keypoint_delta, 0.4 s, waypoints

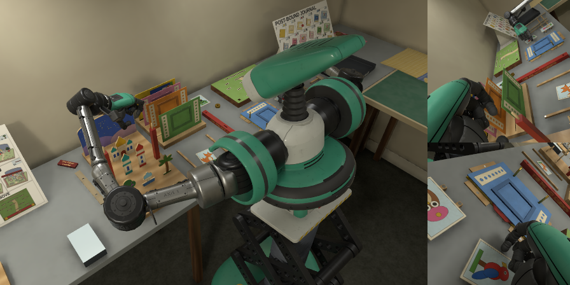R 331 986 1358, 1 100 0, -58 0 -81, 39, tips 15 10 115, 15 84 116, 6 44 74, -10 40 66, -21 39 60. L -264 730 890, 15 96 22, -56 26 -78, 17, tips 17 -24 107, 17 -69 108, 6 -43 74, -10 -41 66, -21 -39 60. Base. Camera 992, 0 68 73, 100 0 0

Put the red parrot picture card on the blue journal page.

R500509500488500481512500515t500508496i501492496m500500497r500501498l500501498 L500500501497501496502499504i500500500m500500500r500500499l500500500 B500500500
